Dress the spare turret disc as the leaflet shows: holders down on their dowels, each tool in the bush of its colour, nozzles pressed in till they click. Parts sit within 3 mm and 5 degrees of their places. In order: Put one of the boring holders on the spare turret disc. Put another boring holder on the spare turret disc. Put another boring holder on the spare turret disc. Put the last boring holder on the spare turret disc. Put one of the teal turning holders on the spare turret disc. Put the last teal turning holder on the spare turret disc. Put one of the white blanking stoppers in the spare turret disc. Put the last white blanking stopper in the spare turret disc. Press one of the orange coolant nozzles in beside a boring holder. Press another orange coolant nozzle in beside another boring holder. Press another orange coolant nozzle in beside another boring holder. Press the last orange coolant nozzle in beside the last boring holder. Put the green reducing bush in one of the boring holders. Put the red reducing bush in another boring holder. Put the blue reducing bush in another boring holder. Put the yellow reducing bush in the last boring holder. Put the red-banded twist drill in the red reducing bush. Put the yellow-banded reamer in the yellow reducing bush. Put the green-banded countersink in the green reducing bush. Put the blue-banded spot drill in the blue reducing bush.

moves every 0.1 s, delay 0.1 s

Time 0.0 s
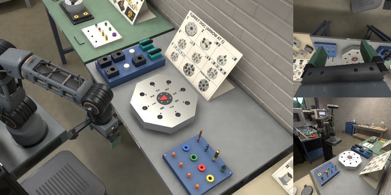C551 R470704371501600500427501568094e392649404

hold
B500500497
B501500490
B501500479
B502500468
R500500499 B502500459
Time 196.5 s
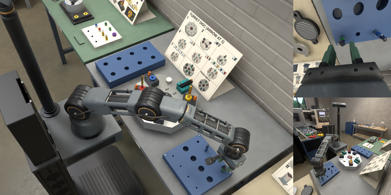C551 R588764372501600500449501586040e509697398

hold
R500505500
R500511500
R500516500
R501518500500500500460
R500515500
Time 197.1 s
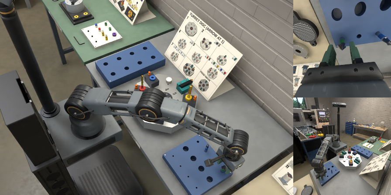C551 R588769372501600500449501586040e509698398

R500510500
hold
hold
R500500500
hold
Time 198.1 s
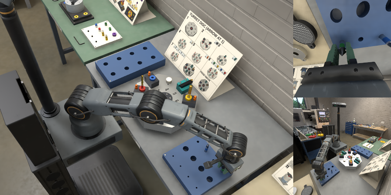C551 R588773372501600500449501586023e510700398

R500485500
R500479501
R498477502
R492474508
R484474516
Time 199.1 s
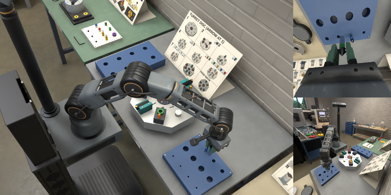C551 R572753388502600499449501586023e496674406

R462487536
R462486537
R462486537
R463487536
R463487536
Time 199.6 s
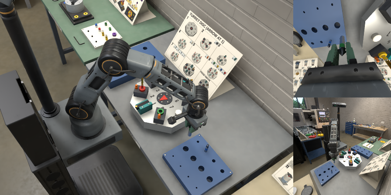C551 R552746408502600500449501586023e478658416

R463487537
R463487537
R463487536
R465489534
R470495529
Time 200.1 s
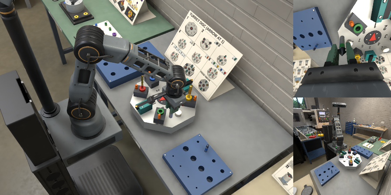C551 R530739429502600500449501586023e455649423

R477502523
R486506514
R494508507
hold
R500502501
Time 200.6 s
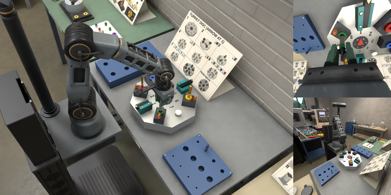C551 R523741436501600500449501586023e450648424

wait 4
R500501500
R501503499500500499500
R500505499
R500505500
R500505500
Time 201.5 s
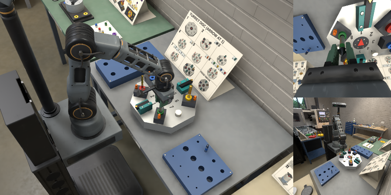C551 R523743436502600500449501586023e451648424

R500505500
R500506500
R500506500
R500505500
R500505500
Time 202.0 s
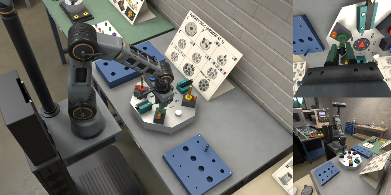C551 R523746436502600500449501586023e453648424

R500505500
R500506500
R500505500
R500505500
R500505500
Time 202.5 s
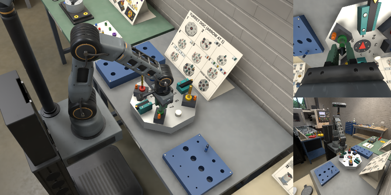C551 R523749436502600500449501586023e455649424

R500506500
R500506500
R500505500
R500505500
R500505500
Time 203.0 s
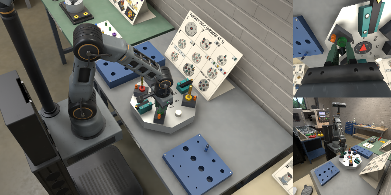C551 R523752436502600500449501586023e457649425

hold
hold
R500501500500500500517
R500500500
hold
hold
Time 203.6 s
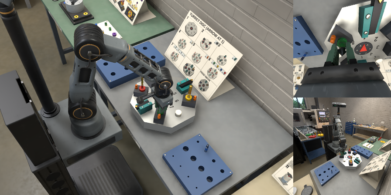C551 R523753436502600500449501586025e457649425

hold
hold
hold
R500492500
R501484499
R504476496
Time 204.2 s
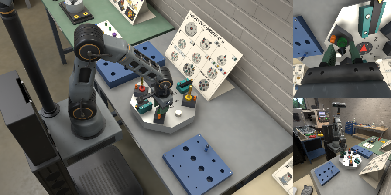C551 R523752436502600500449501586040e456649425

R511474492500500500488
R524485482
R536500473
R542510468
R542513468
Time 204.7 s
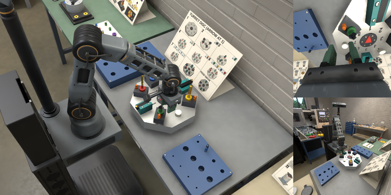C551 R533743429502600500449501586033e459650423

R541514468499500500500
R541514468
R542515468
R541515468
R540516469500500500500
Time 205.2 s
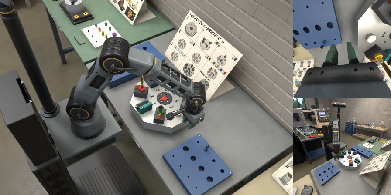C551 R557751410501600500449501586028e484661416

R538516471
R531518476
R523519483
R514517491
R506513496
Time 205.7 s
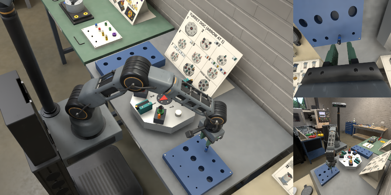C551 R572759397500600500448500586028e497673411

hold
R500502500
hold
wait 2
R500505500
R500511500
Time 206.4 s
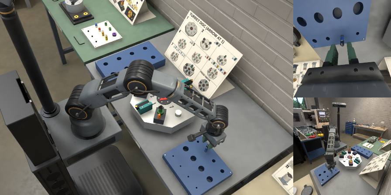C551 R574763396501600500448501586028e499675410

R500518500
R500521500500501500472
R500517500
R500510500500500500500
R500505500
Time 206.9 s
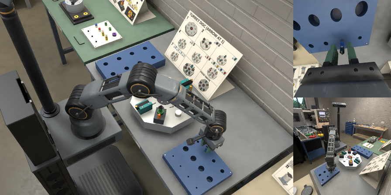C551 R574771396501600500449501586028e501679410

hold
hold
R500493500
R500485500
R500479500
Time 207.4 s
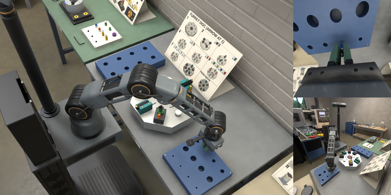C551 R574772396501600500449501586011e501679410

R499476501
R496473507
R490471515
R483473527
R476478536
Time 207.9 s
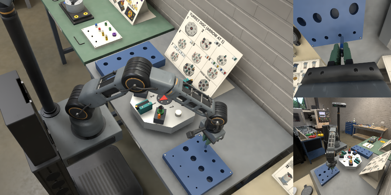C551 R572758399501600500449501586011e496672412

R473483542
R472486543
R472488544
R471489544
R471489544
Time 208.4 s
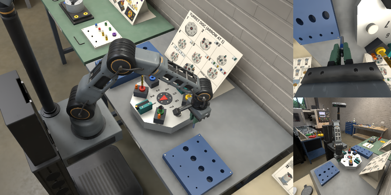C551 R558749421501600500449501586011e482660421

R472488544
R472488544
R471488544
R471489544
R472489544
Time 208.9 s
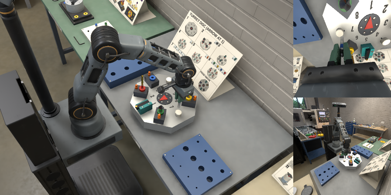C551 R543743445501600500449501586011e469653428

R472488544
R472488544
R471488545
R471489544
R472493544
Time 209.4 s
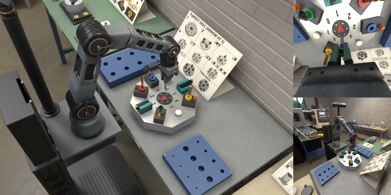C551 R527737468501600500449501586011e459650432

R474498542
R479507534
R485514524
R492515513
R497512505
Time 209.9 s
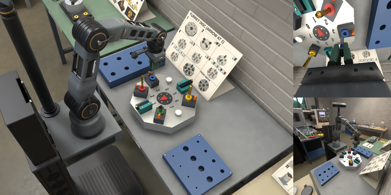C551 R515738488501600500449500586011e457651437

R499506501
R500502500
hold
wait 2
R500500500
R500501500
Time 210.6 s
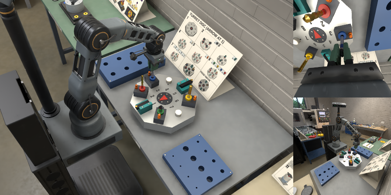C551 R514741489501600500449500586011e458651438

R500503500
R500505500
R500505500
R500505500
R500505500
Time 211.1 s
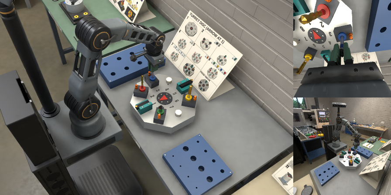C551 R514743489501600500449500586011e459652439

R500506500
R500506500
R500506500
R500505500
R500505500
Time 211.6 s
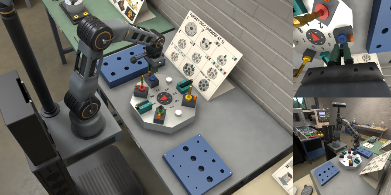C551 R514747489501600500449500586011e460652440

R500505500
R500505500
R500505500
R500506500
R500506500
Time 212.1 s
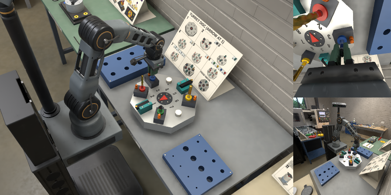C551 R514750489501600500449500586011e461653441

R500505500
R500505500
R500505500
R500505500
R500504500
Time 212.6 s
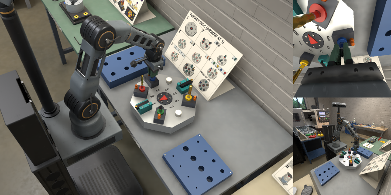C551 R514753489501600500449500586011e463653442

hold
hold
R500501500500500500517
R500500500
hold
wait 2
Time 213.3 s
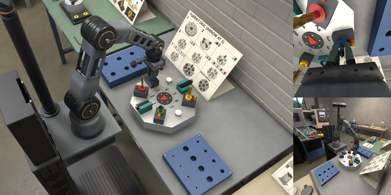C551 R514753489501600500449500586023e463654442

hold
hold
hold
R500493500
R500485499
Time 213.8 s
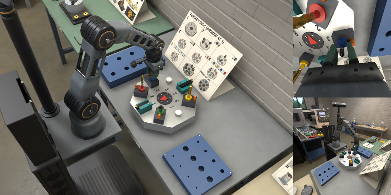C551 R514753489501600500449500586028e463654442

R499476498
R497471495500500500540
R492468486500500500540
R487466475500500500540
R484466469500500500540
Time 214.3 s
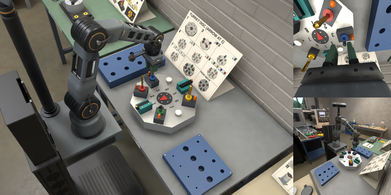C551 R512738485501600501449500586028e456650436

R482466468500500500540
R482468469500500500540
R483470470499500501540
R486475474499500501538
R489481479
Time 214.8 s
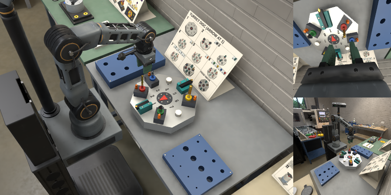C551 R503721468501600501449500586045e438647421

R492489485
R495495491
R498499496
hold
hold
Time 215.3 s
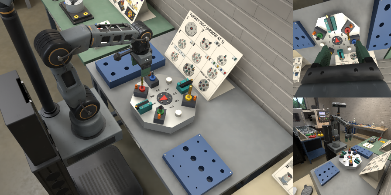C551 R499717462501600501449500586070e430648416

hold
hold
hold
hold
hold
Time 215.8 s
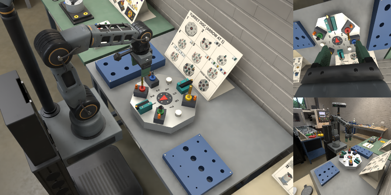C551 R499717462501600501449500586070e430648416

hold
hold
hold
hold
hold
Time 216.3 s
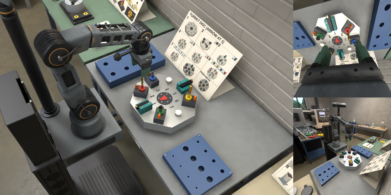C551 R499717462501600501449500586070e430648416

done
